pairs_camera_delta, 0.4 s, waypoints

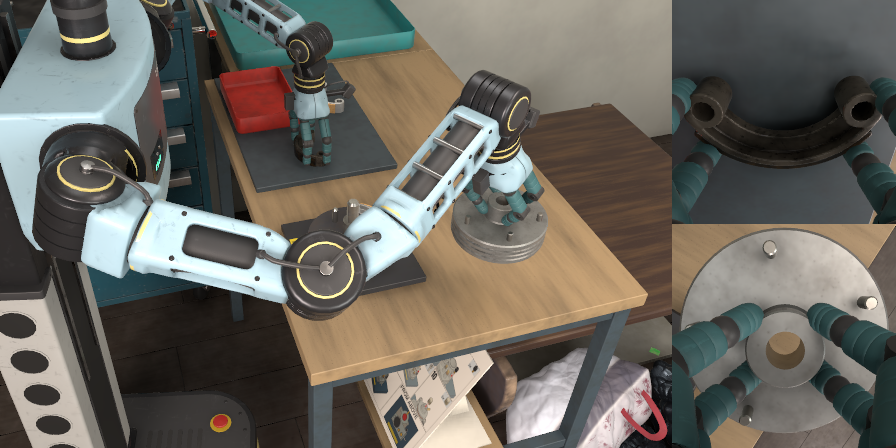R 243 -30 1096, 22 53 82, 76 43 -49, 23, tips 19 -18 130, 19 20 131, -19 20 130, -19 -19 130. L -53 -159 1507, -2 77 64, 30 62 -73, 92, tips 20 53 131, 19 -55 131, -19 -45 132, -19 43 133. Base. Camera 887, 2 -76 -65

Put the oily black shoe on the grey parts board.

R: position x=+0 y=-1 z=-1 rotation rx=+0.3 ry=+0.2 rz=+0.0 grip=-14 thumb thumb_x=-1 thumb_y=+27 thumb_z=-14 index index_x=+2 index_y=-42 index_z=-29 middle middle_x=+2 middle_y=-39 middle_z=-25 ring ring_x=+2 ring_y=+36 ring_z=-21 | L: position x=+0 y=-3 z=-3 rotation rx=-0.1 ry=+0.2 rz=-0.4 grip=+7 thumb thumb_x=+0 thumb_y=+5 thumb_z=+0 index index_x=+0 index_y=-5 index_z=+0 middle middle_x=+0 middle_y=-5 middle_z=+0 ring ring_x=+0 ring_y=+5 ring_z=+0 | base forward=+0 left=+0 turn_left=+0.0
